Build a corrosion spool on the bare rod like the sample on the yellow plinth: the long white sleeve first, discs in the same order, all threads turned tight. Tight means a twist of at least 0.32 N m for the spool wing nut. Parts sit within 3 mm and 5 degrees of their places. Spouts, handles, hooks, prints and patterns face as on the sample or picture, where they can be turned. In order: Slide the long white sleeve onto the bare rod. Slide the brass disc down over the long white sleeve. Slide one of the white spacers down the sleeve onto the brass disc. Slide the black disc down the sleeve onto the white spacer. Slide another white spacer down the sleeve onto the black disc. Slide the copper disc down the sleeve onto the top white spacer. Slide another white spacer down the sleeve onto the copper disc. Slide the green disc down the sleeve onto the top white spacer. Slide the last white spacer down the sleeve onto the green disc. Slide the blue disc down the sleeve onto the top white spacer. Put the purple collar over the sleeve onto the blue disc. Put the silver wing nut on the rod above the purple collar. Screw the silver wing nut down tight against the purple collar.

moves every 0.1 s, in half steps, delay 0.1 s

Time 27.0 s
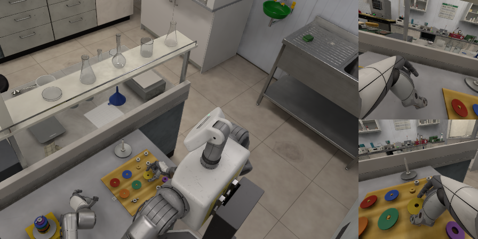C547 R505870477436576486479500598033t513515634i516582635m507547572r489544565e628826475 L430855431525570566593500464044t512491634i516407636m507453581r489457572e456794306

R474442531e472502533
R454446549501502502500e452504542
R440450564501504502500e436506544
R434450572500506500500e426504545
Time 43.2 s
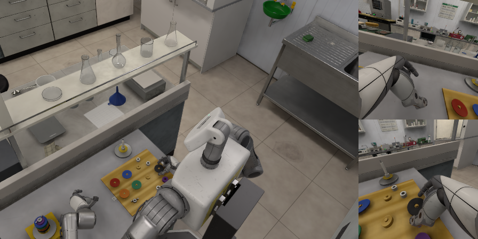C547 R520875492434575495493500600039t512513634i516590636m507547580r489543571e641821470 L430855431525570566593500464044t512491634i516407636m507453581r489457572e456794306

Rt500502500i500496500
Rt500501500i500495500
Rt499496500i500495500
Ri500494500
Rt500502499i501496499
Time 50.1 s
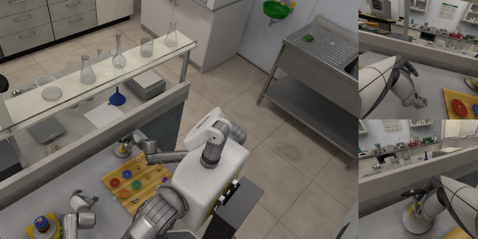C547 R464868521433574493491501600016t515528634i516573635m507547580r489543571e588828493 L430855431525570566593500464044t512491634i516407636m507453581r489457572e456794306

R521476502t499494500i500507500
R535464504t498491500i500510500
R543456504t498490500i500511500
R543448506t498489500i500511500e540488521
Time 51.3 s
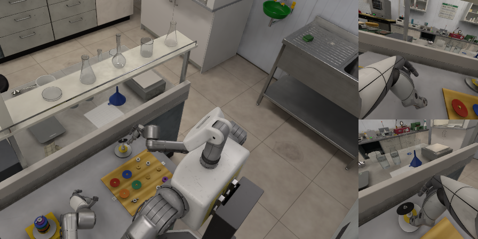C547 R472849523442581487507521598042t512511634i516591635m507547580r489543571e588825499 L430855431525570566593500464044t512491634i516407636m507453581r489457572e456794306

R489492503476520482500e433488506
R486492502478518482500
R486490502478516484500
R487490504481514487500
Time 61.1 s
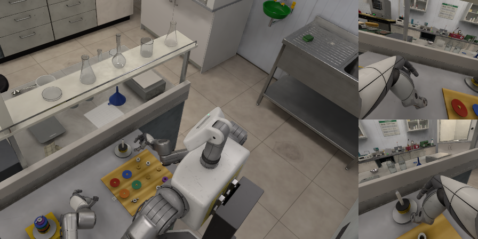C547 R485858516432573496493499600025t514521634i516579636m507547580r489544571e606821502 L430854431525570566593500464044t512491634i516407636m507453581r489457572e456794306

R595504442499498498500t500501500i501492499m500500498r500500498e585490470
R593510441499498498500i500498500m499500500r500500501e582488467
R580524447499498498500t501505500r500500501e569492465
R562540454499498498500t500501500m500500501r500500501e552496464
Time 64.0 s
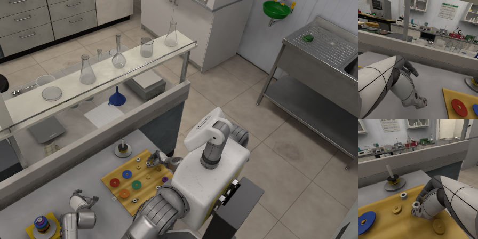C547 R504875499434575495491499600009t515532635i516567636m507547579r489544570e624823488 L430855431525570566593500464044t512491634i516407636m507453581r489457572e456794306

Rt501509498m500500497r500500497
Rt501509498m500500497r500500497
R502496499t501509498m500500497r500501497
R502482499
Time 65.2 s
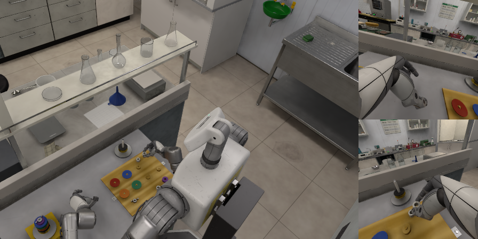C547 R495855505434575495491500600008t516533635i516567636m507548571r489545563e617821497 L430855431525570566593500464044t512491634i516407636m507453581r489457572e456794306

R428452551e423490542
R429466550e427490536
R437480546t500509498e435490528
R451490538e449492519
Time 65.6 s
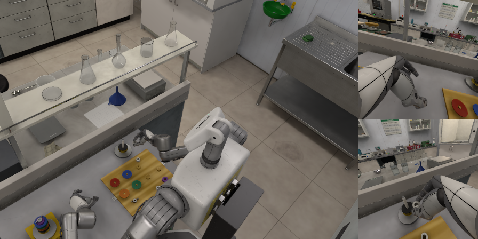C547 R480846515434575494491500600008t516533635i516567636m507548571r489545563e602820506 L430855431525570566593500464044t512491634i516407636m507453581r489457572e456794306

R466496527t500509498
R485498513t500509498
Rt500509498
R504498499500500500500t500509498
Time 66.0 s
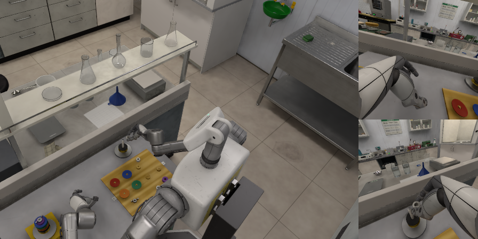C547 R471845521434575494491500600008t516533635i516567636m507548571r489545563e594818509 L430855431525570566593500464044t512491634i516407636m507453581r489457572e456794306

Rt500509498
R502500501t500509498
R498500501t500509498
R485502498t500509498
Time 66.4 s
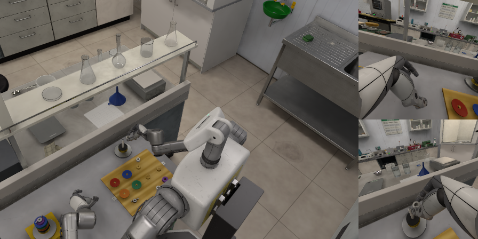C547 R471845521434575494491500600008t516533635i516567636m507548571r489545563e594818509 L430854431525570566593500464044t512491634i516407636m507453581r489457572e456794306

R470504497t500509498
R466508498t500509498
R472512498t500509498
R487514498t500509498
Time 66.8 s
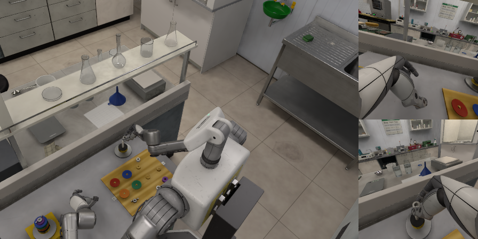C547 R466846521434575494491500600008t516533635i516567636m507548571r489545563e589819507 L430855431525570566593500464044t512491634i516407636m507453581r489457572e456794306

R498516499t500509498
R504518501t500509498e500500500
R504518501t500509498
R502524501t500509498
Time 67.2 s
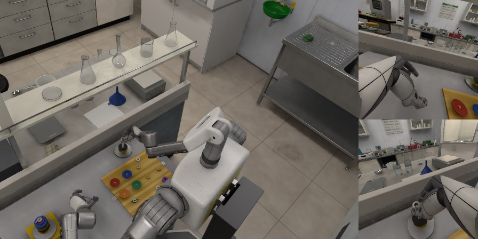C547 R464850521434575494491500600008t516533635i516567636m507548571r489545563e587820506 L430854431525570566593500464044t512491634i516407636m507453581r489457572e456794306

R502536501t500509498
R502548499t500509498
R504556499t500509498e500510485
R504548499t500509498e499508490
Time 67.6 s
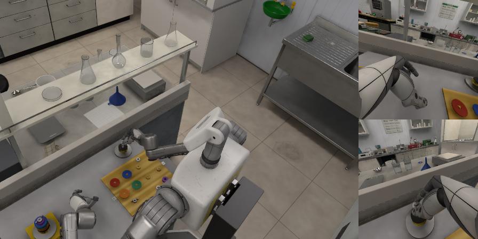C547 R464856521434575494491500600008t515532635i516567636m507548571r489545563e587822504 L430855431525570566593500464044t512491634i516407636m507453581r489457572e456794306

R504534501t500507498i501494498e497506490
R502516499t500502499i500498499e498502494
R502504499t500499500i500501500
hold
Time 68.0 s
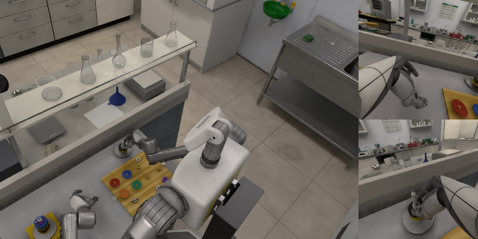C547 R464866521434575494491500600009t515532635i516567636m507548571r489545563e587823502 L430854431525570566593500464044t512491634i516407636m507453581r489457572e456794306

Rt500499500i500501500
Rt500499500
Rt499497500i499503500
Rt499495500i499506500m500500502r500499502
Rt500497499i500505499m500498504r500499505
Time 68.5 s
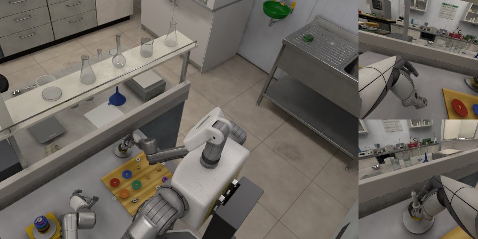C547 R464866521434575494491500600012t515530635i516569636m507547571r489545563e587823502 L430855431525570566593500464044t512491634i516407636m507453581r489457572e456794306

Rm500498505r500499506
Rt500501499m500499504r500500505
Rt500501500i500499500r500500503
Ri500499500m500500502
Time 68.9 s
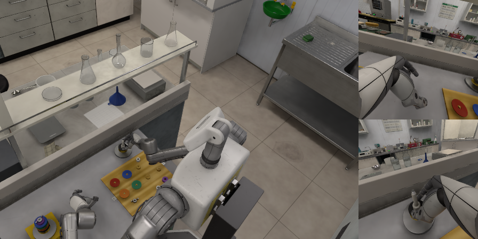C547 R464866521434575494491500600016t515527634i516574635m507546576r489544569e587823502 L430855431525570566593500464044t512491634i516407636m507453581r489457572e456794306

Rm500501502
hold
Rm499501502
hold
R504496501
R515486502
R528472502
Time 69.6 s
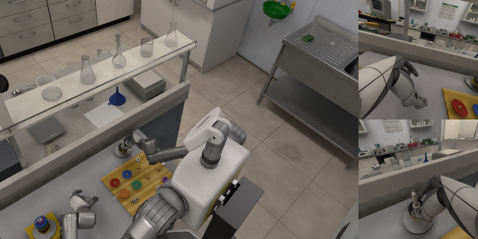C547 R464865521434575494491500600016t515528634i516574635m506546580r489544571e587823502 L430855431525570566593500464044t512491634i516407636m507453581r489457572e456794306

R543458498
R550450485t500498500i500502500e543490512
R543462456t499495500i500505500e534500496
R531480424t499492500i500508500e519514473
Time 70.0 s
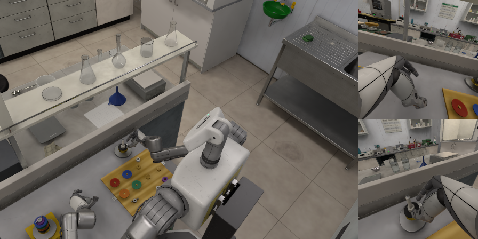C547 R472858520434575494491500600017t515527634i517574635m506547580r489544571e595822504 L430854431525570566593500464044t512491634i516407636m507453581r489457572e456794306

R519496404500498500500t498490500i499510500e508524458
R513502398500496500500t498489500i499511500e502528451
R513504396500496500500t499491500i500509500e500526450
R513504398500494500500e498524451
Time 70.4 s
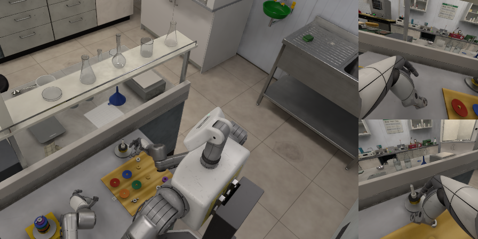C547 R476855501434575494490500600034t513516634i516586635m506547580r489544571e598826496 L430855431525570566593500464044t512491634i516407636m507453581r489457572e456794306

R513504398500494500500e497522449
R513506398499494498500e495520449
R513504398499494498500e495518447
R514506400498494499500e494518445
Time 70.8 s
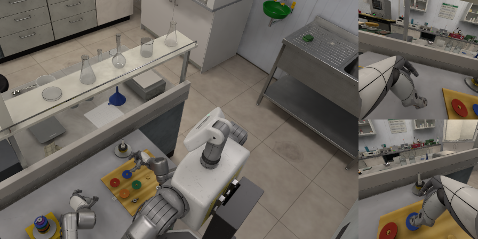C547 R479857479435575492486499599041t512511634i516591635m506547580r489544571e598831485 L430854431525570566593500464044t512491634i516407636m507453581r489457572e456794306

R512510400e494518443
R511518403500496500500e492516444
R504530417500496500500e491510450
R501540435e490508461
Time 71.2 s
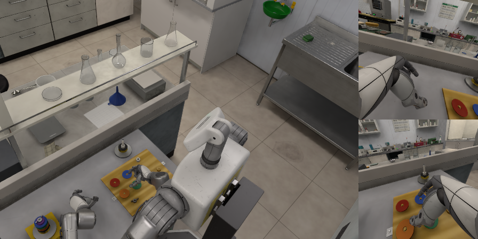C547 R481859458436576490483500599041t512511634i516591635m506547580r489544571e597834473 L430855431525570566593500464044t512491634i516407636m507453581r489457572e456794306

R497542463
R496538487500498500500
R498522501
hold
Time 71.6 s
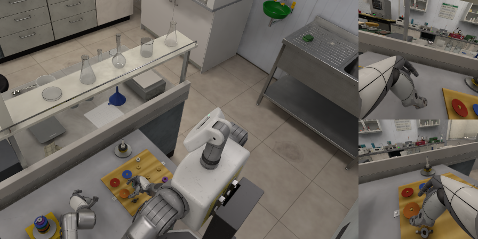C547 R480868449436576489482499598041t512511634i516591635m506547580r489544571e595836467 L430855430525570566593500464044t512491634i516407636m507453581r489457572e456794306

hold
hold
R493508498
R485516498
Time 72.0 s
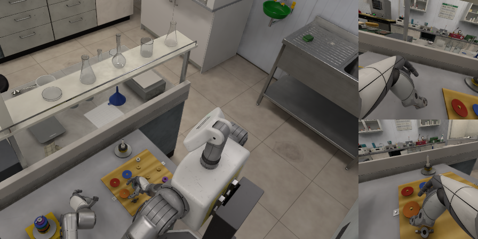C547 R480869449436576489482500598041t512511634i516591635m506547580r489544571e595836467 L430854431525570566593500464044t512491634i516407636m507453581r489457572e456794306

R484518496
R487516498
R489516497
R491514498
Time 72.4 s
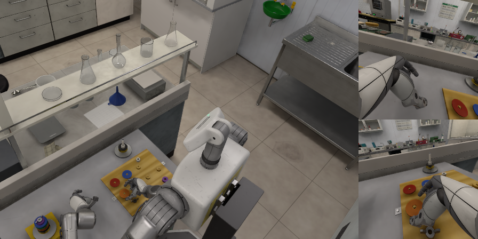C547 R477873448436576489482500598041t512511634i516591635m506547580r489544571e592836466 L430855431525570566593500464044t512491634i516407636m507453581r489457572e456794306

R496508499
hold
R502498499
Rt501503500i500498500
Rt501507500i500495500
Rt501505500
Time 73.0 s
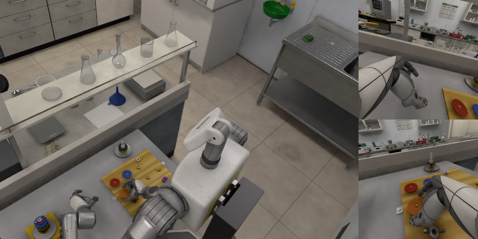C547 R475875448436576489482500598041t512511634i516591635m506547580r489544571e591836465 L430855431525570566593500464044t512491634i516407636m507453581r489457572e456794306

Ri500495500
Rt500496500i500495500
Ri500495500
Ri500495500
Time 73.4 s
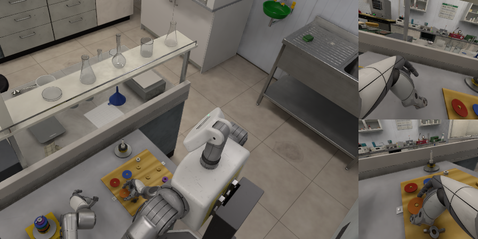C547 R475875448436576489482500598034t513515634i516584636m506547580r489544571e591836465 L430855431525570566593500464044t512491634i516407636m507453581r489457572e456794306

Ri500495500
Rt500499500i500495500
Rt500501500i500499500
Rt500505500i500495499m500500498r500500499
Rt500506500i500494499m501500496r500500497
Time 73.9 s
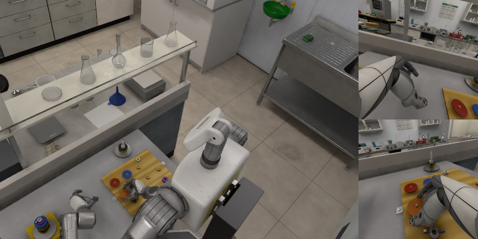C547 R475875448436576489482500598035t512511634i517580636m506547580r489544571e591836465 L430855431525570566593500464044t512491634i516407636m507453581r489457572e456794306

Rt500506499i500493499
Rt500506499m500500497r500500497
Rt500506499m500500497r500500497
Rt500506500m500500497r500500497
Rt500506500m500501497r500501498
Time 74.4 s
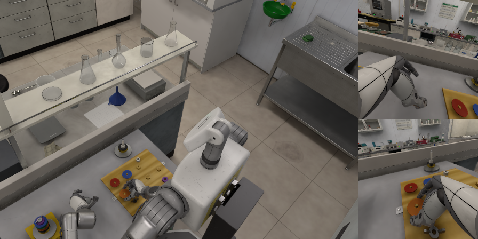C547 R475875448436576489482500598034t512513634i516579635m507547575r489544567e591836465 L430855431525570566593500464044t512491634i516407636m507453581r489457572e456794306

R502496499
R502480501t500506500r500501499e496498507
R503462503t500505500e497498509
R501450510t499506500i501494499e497498509
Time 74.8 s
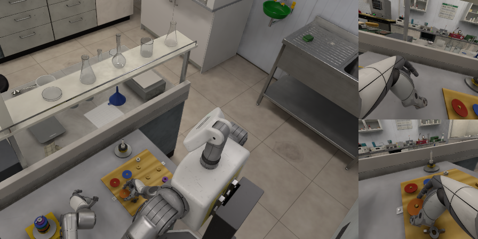C547 R475873448436576489482500598034t512513634i516579635m507548572r489545564e590836466 L430855431525570566593500464044t512491634i516407636m507453581r489457572e456794306

R499446523t499506499e496498514
R495450545t500506499e493496527
R492456569500502500500t500506499e494492542
R488462587t500506500e494488550
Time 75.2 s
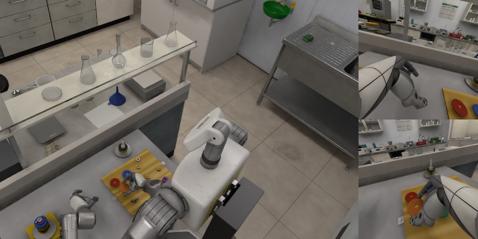C547 R474863453436576488482500598035t512512634i516578635m507548572r489545564e590835469 L430855430525570566593500464044t512491634i516407636m507453581r489457572e456794306

R487464596500504500500t499506500e493486554
R488464598t499507500e491484555
R488464598501504502500t499507500e491484555
R489466597501506502500t499507500e491482553
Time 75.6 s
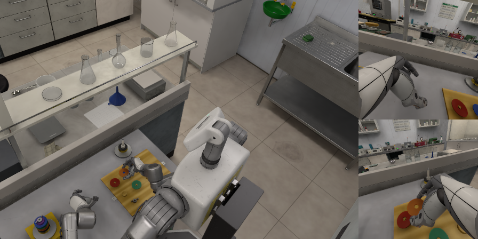C547 R471856470436576489484500599035t512512634i516578635m507548572r489545564e589832481 L430855431525570566593500464044t512491634i516407636m507453581r489457572e456794306

R488466598500506500500t499506499e489480553
R488468600500506500500t499506499e488476552
R488470600502506499500t499506499e488476552
R488478600t499506500e490474551
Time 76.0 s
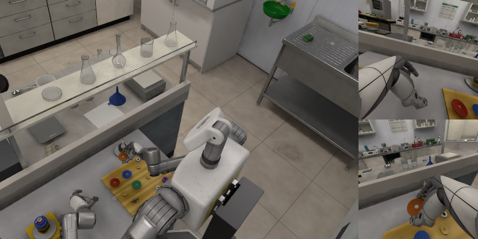C547 R468849491436576491487501599034t512512634i516578635m507548572r489545564e587828492 L430854431525570566593500464044t512491634i516407636m507453581r489457572e456794306

R488486600501504502500t499506500e493474548
R491498588501504502500t499506500e496476541
R493508573t499507500
R496514549t499507500
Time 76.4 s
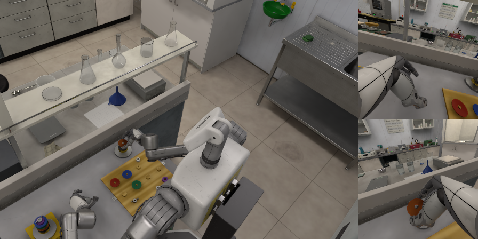C547 R464846514435576493490500599035t512512634i516578635m507548572r489545564e586823502 L430855431525570566593500464044t512491634i516407636m507453581r489457572e456794306

R500516529t499506499
R502518512t499506499
R503518503t499506499
Rt499506500
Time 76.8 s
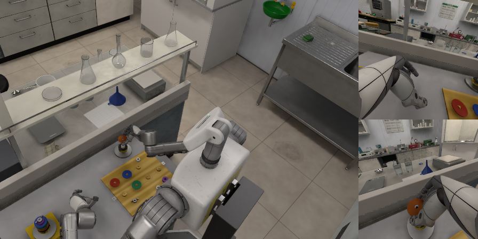C547 R463850522435576493490500600035t512512634i516578635m507548572r489545564e586821504 L430855431525570566593500464044t512491634i516407636m507453581r489457572e456794306

Rt499506500
R502498499t499506500
Rt499506500
Rt499506500
R502500501t499507499
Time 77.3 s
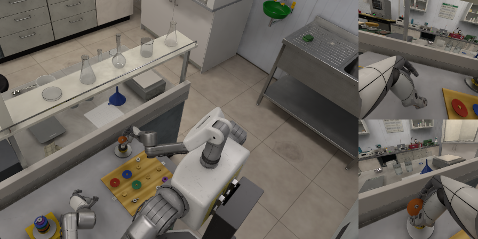C547 R463851522435576494490500600035t512512634i516578635m507548572r489545564e586822504 L430855431525570566593500464044t512491634i516407636m507453581r489457572e456794306

R502502501t499507499
R502504501t499506499
R502506501t499506500
R502508501t498506500
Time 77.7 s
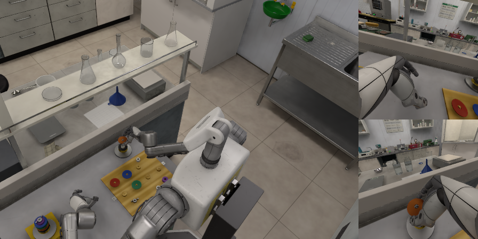C547 R463852522435576494490500600034t512512634i516579635m507548572r489545564e586822503 L430855431525570566593500464044t512491634i516407636m507453581r489457572e456794306

R504510499t498506500
R504514499t498506500
R502522499t498507499e496502499
R502532499t498507499e496502495
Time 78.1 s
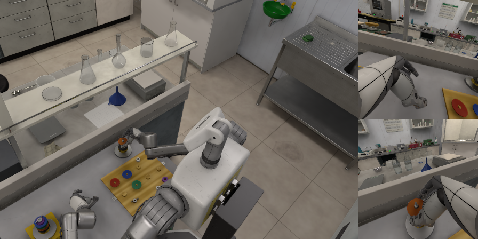C547 R463855522435576494490500600035t512512634i516578635m507548572r489545564e587823502 L430855431525570566593500464044t512491634i516407636m507453581r489457572e456794306

R502542501t498507499e497506489
R502538501500500500500t498506500e497506489
R504528499t499505500i501496500e496506493
R504512499t499502500i500499500
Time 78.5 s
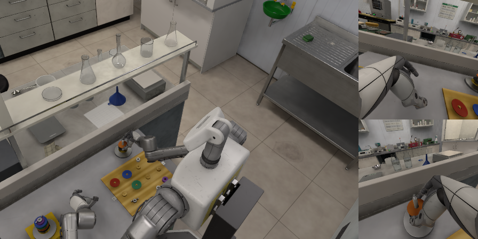C547 R463863522435576494490500600035t512512634i516578635m507548572r489545564e586824501 L430855431525570566593500464044t512491634i516407636m507453581r489457572e456794306

Rt500500499i500500499
R502498501t500499500i500501500
Rt500499500
Rt500499500i500501500
Rt500497500i500503500
Rt500496500i500504500
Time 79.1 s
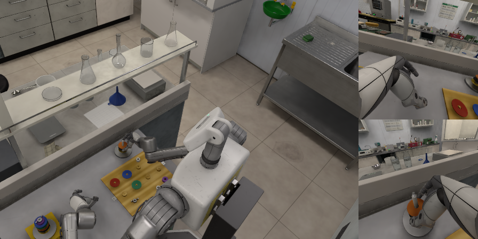C547 R463865522435576494490500600037t512510634i517581635m507548572r489545564e586824500 L430855431525570566593500464044t512491634i516407636m507453581r489457572e456794306

Rt500498500i500506500m500499503r500499503
Rt500501500i500506500m500499506r500499505
Rt501503500m500500506r500499505
Rm500500504r500499504
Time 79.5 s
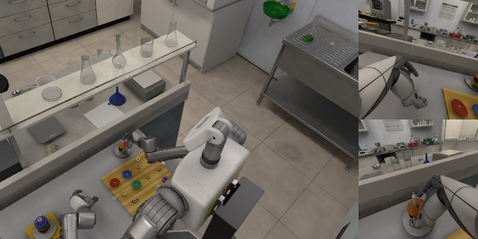C547 R463865522435576494490500600042t512509633i517588635m507547576r489544568e586824500 L430855431525570566593500464044t512491634i516407636m507453581r489457572e456794306

Rt501503500m500500502
Rm500500502
hold
R504496501
R515484502t500502501
R530470502t500501501i500498500
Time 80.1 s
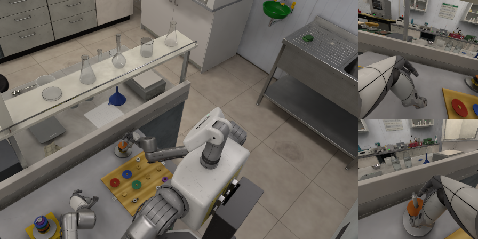C547 R464864522435576494490500600040t512511633i517589635m507547580r489543571e587824500 L430855431525570566593500464044t512491634i516407636m507453581r489457572e456794306

R548456500t501504500i500495500
R562452492500498500500t501506500i500492500e555488517
R577470477500490500500t502508500i500490500e577484514
R585494462499480502500t501508500i499495500e595480511
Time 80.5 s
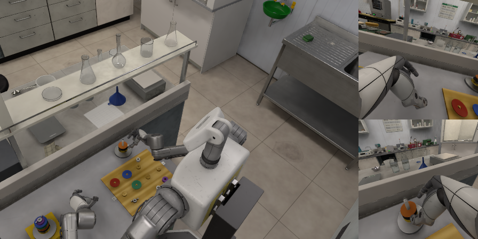C547 R474855521435576493489500599032t513517634i517582635m507547580r489543571e596822503 L430855431525570566593500464044t512491634i516407636m507453581r489457572e456794306

R580512455499470502500t501508500i499495500e600472512
R570522456499464504500t499499500i500497500e589466513
R556538462499466504500t500502499i501491499m500500497r500501498
R542552466497470503500t500501500i500498500m499500500r500500501
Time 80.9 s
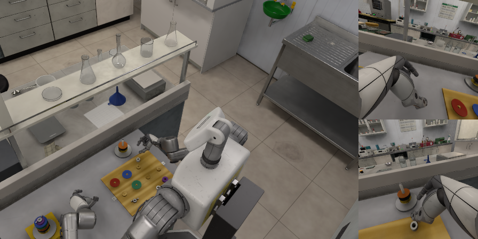C547 R488857513437575481471499596022t514523634i516577636m507547580r489543571e615817505 L430854431525570566593500464044t512491634i516407636m507453581r489457572e456794306

R520552477498480501500t500501500i500499500m500500501r500500501
R505542488498488501500t500505499i500497499m500501500r500500499
R499524496t500501500i500501500m500500501r500500501
Ri500501500r500500501
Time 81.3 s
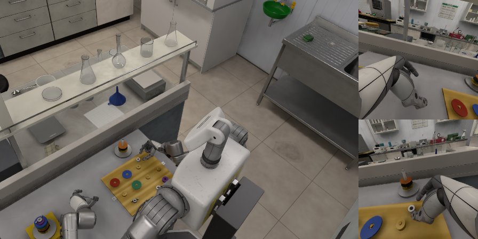C547 R493868507440574471457500590019t514525634i517573635m507547579r489543571e621816503 L430854431525570566593500464044t512491634i516407636m507453581r489457572e456794306

Rt500503500i500497500m500500499r500500499
Rt500505499i500495499m500500496r500500497
R500500500t500501500i499502500m500500501r500500501
R493508496m500500502r500500502
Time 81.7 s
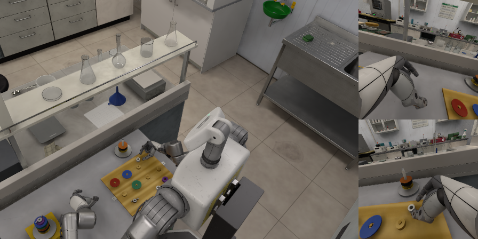C547 R493869507440574470456500590013t515529633i517570635m507547577r489543569e621816503 L430854431525570566593500464044t512491634i516407636m507453581r489457572e456794306

R487516491e481512493
R486518489e481512491
R487516491e483512491
R488516493e483512491
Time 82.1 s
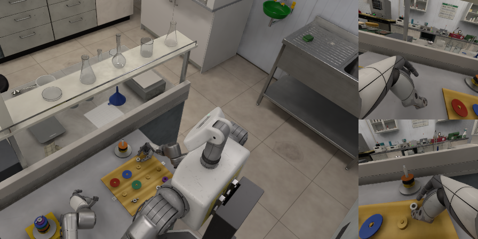C547 R491872506440574470456501590017t515527634i516574635m507547580r489543571e619818501 L430854431525570566593500464044t512491634i516407636m507453581r489457572e456794306

R490514495e485510492
Re490506495
R499502498
hold
